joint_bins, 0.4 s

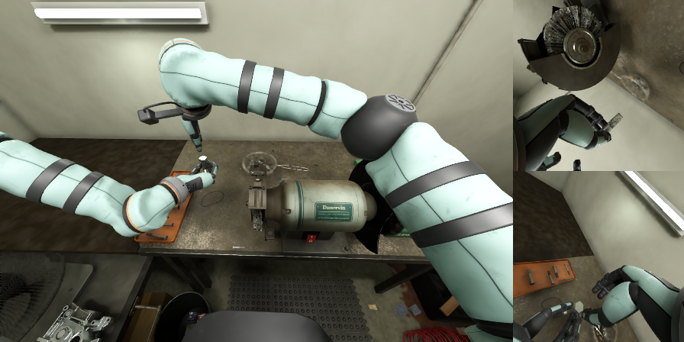R joints 107 14 -63 76 98 -98 89, 465 166 307, 0 -1 -100, 90 43 0, 28, tips 13 19 105, 18 60 106, 3 60 106. L joints 112 70 -131 142 -4 -74 65, 464 165 228, 97 19 -16, -19 98 7, 6, tips 12 -30 105, 18 -49 106, 3 -48 105. Torso joints 324. Base. Head 2 40. Camera 103 5 551, 73 2 -68, 3 -100 0

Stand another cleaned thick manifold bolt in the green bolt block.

122 127 128 126 127 132 126 89 128 128 128 128 128 128 128 128 128 128 128 128 128 128 128 128 0 128 128 128 128 128 128 128 128 128 128 128 128 128 128 128
